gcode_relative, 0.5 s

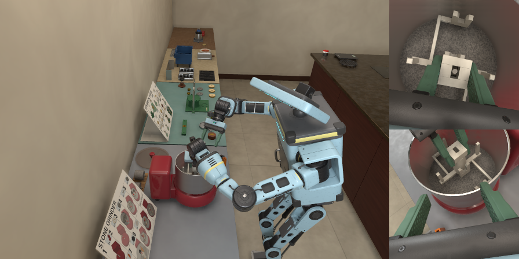R 477 -51 278, 32 64 -69, 89 -45 0, 72. L 545 50 203, 2 -45 -89, -100 -2 -1, 35. Base. Camera 535 1208 1197, 1 -83 -56, -100 -3 2

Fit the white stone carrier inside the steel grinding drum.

T2 G91 G1 X-0.2 Y-0.4 Z-19.6 A0.0 B0.0 C0.0 S17.1
